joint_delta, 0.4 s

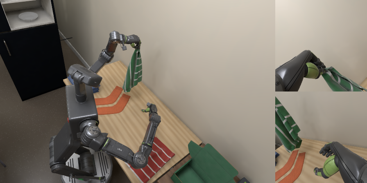R joints 70 38 -67 98 95 -47 39, 493 9 1077, -34 65 -67, 89 46 0, 52, tips 15 13 124, 21 80 125, 4 81 125, -13 81 122, -27 82 110. L joints 100 43 -30 104 45 -113 26, 479 313 1431, 50 17 -85, -85 -4 -52, 0, tips 15 -39 125, 22 -49 125, 4 -48 125, -13 -47 122, -28 -49 109. Torso joints 470. Base. Camera -4 -795 2217, 31 62 -72, 94 -31 14

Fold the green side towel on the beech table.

R502499500500500499501499t500500500i500500500m500500500r500500500l500500500 L517504483497516505508500t506460477i496522489m501511493r500499500l500499500 T499 B500500500
